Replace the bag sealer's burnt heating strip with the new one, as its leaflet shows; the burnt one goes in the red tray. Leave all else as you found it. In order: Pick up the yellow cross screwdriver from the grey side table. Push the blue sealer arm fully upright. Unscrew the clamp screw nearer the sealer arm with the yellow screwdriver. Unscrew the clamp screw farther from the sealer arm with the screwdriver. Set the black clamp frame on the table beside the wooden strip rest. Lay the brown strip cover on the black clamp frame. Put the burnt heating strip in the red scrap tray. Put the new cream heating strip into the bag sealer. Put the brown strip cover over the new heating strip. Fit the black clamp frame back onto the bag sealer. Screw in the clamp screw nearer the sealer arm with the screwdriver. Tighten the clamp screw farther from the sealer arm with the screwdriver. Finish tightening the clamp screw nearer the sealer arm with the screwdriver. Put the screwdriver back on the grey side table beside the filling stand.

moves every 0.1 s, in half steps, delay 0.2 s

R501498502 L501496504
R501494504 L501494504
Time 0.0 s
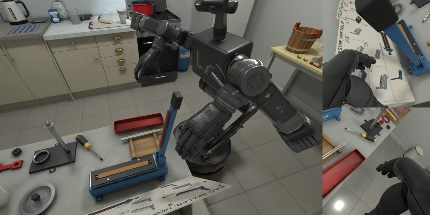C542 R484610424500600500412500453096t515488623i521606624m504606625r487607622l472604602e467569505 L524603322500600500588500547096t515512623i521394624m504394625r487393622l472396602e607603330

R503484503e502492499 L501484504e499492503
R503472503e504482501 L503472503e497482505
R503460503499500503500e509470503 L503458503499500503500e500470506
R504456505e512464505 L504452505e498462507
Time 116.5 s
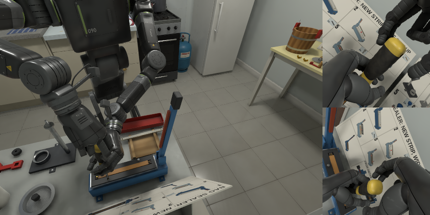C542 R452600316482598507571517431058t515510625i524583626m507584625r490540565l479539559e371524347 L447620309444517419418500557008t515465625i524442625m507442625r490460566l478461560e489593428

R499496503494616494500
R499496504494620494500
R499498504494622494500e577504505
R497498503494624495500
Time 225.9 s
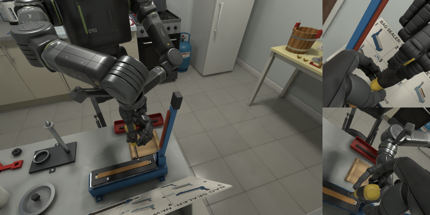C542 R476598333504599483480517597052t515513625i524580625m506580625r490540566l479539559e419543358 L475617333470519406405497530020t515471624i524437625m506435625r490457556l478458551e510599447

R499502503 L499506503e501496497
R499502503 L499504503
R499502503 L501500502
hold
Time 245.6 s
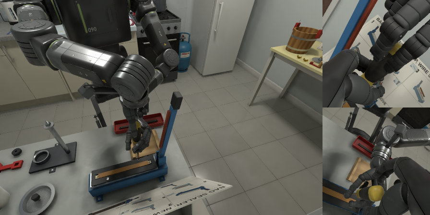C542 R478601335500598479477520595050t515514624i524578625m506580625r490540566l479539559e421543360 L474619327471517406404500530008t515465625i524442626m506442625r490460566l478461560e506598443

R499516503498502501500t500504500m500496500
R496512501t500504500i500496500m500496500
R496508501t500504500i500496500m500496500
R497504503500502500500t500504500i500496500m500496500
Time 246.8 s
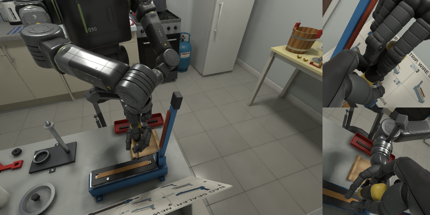C542 R478605334494597478511522597029t515523624i524565625m506568625r490540566l479539559e417546357 L474619328471517406405500530008t515465625i524442626m506442625r490459566l478461560e506598443

R492502496501624489500t502522494i498490497m500491497e389504460
R495504497501624491500t502520495r500500497l501501497
R498504501500618494500r500500497l501501497 Lr501500500
R500506500499610496500e438480488
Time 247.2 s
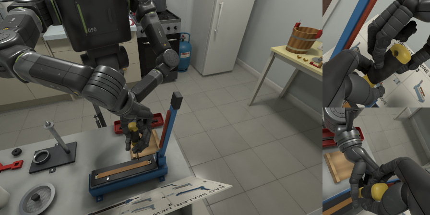C542 R476605333486598486575520563026t515525624i524565625m506568625r490540563l479539556e395546349 L474619328471517406405500530008t515465625i524442626m506442625r489460566l478461560e506598443

R500506500499604496500r500500497l500500498
R500506500499600496500
R498506501499598498500r500501497l500500498
R496506501499596498500
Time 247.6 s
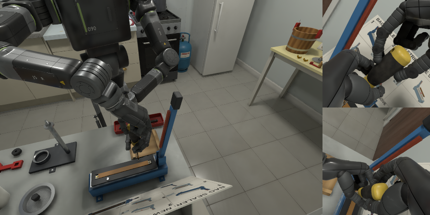C542 R476605333482598498598518496026t515525624i524565625m506568625r490540559l479540554e386541346 L474620327471517406404500530008t515465625i524442626m506442625r490460566l478461560e505598443

R496506501499600498500
R498506501497602499500r500501498l500501499
R498506501497610499500
R496506501497620499500e555500508
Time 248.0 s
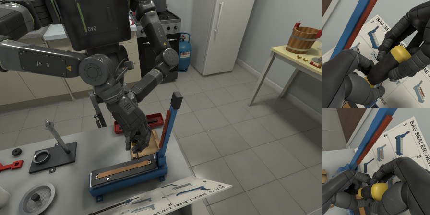C542 R476605333487599510568516429026t515525624i524565625m506568625r490541557l479540552e387538347 L474619327471517406405500530008t515465625i524442626m506442625r490460566l478461560e505598443

R496506501499626498500r499502499l500501499
R494506502499628498500
R495506504499626498500e574514521
R495506504497628499500
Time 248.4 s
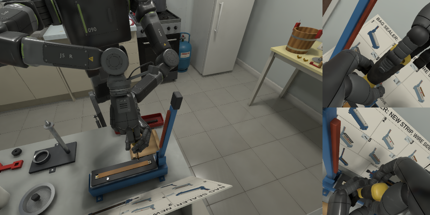C542 R476605333500599515502515401026t515525624i524565625m506568625r490543556l478541551e397539349 L474619328471517406405500530008t515465625i524442626m506442625r490460566l478461560e506598443

R495504506498628501500
R496504508500626500500e575528533
R496504508499626498500
R498504507499622498500
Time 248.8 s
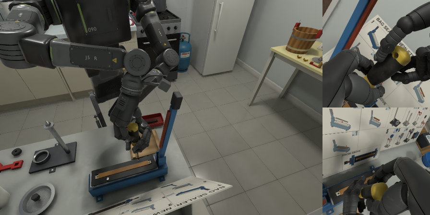C542 R476605333513599509426515434026t515525624i524565625m506568625r489543556l478542551e412543354 L474619327471517406405500530008t515465625i524442626m506442625r490460566l478461560e506598443

R497506505500584500500
R497504505500538500500
R497504503
hold
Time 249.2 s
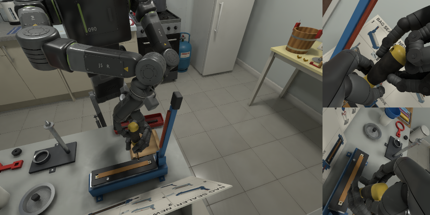C542 R476605333516599500402516486026t515525624i524565625m506568625r489543556l478542551e420546359 L474619328471517406405500530008t515465625i524442626m506442625r490460566l478461560e506598443

hold
R499498503
hold
hold
hold
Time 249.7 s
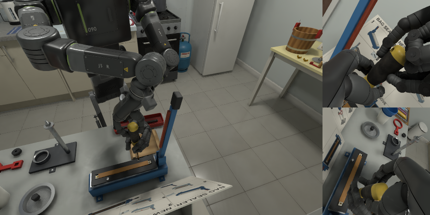C542 R476605333516599500402516487026t515525624i524565625m506568625r489543556l478542551e419546359 L474620328471517406405500530008t515465625i524442626m506442625r490460566l478461560e506598443

R499498503 L499496503
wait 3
R499502503500498500500t501515496i499493498m500494498
R499506503500494500500t500505499i500498499m500498499
R499506503500484500500t500499500i500501500m500501500
R498504501501470502500t500499500i500501500
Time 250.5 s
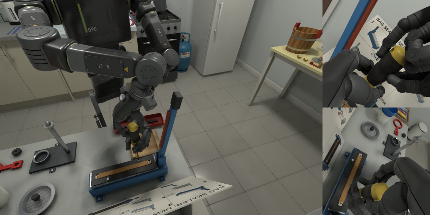C542 R476605334516599500402516486026t515525624i524565625m506568625r489543556l478542551e419546359 L474619328471517406405500530008t515465625i524442626m506442625r490460566l478461560e506598443

R500498500501436502500t500499500i500502500m500502500 Lr499499500
R502490499501402502500t500498500i500503500m500503500
R501482502499382504500t500494500i500508500m500506500r500499501l500499501e444466469
R501478504499378504500t500489500i500513500m500511500r500499502e440460471
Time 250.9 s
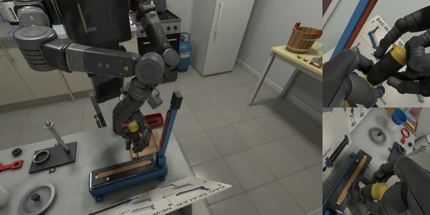C542 R476605333514599507416515448031t515523624i524568625m506570624r489543556l478542551e414545356 L474619327471517406405500530008t515465625i524442626m506442625r490460566l478461560e506598443

R502476506499378504500t500489500i500513500m500511500r500498506l500499504e435462472
R502478506502378506500r500499504e434472477
R504480505502378506500r500499506l501499506e433480479
R503486503502378506500r500499505e434484483
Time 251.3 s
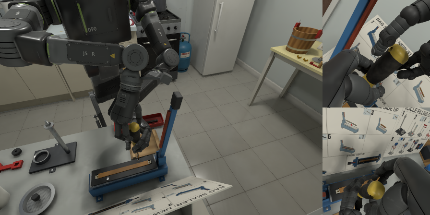C542 R476602334503599513473513405053t515513624i524581625m506581625r490541560l478540553e402538350 L474619328471517406405500530008t515465625i524442626m506442625r490459566l478461560e506598443

R503490503501378504500l501499504
R501494504501378504500
R502498506501386504500r500500501e454502494
R502498506503392503500
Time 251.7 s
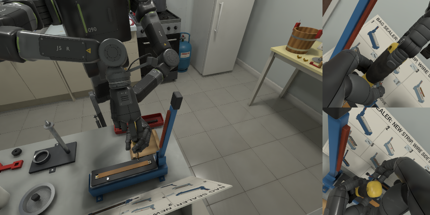C542 R476600335488599510553515416057t515510624i524583625m506583625r490540565l478539559e389536347 L474619327471517406405500530008t515465625i524442626m506442625r490459566l478461560e506598443

R503498503504398505500
R503498501503402503500e499516498
R501498504503404503500
R501496504501400504500
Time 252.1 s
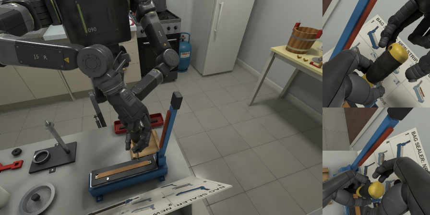C542 R476600335481598500595519474057t515510624i524583625m506583625r490540566l479539559e385538346 L474619327471517406405500530008t515465625i524442626m506442625r490459566l478461560e506598443

R500498506501398504500
R500500506502392506500
R497498505502384506500e572516517
R497498505502378506500
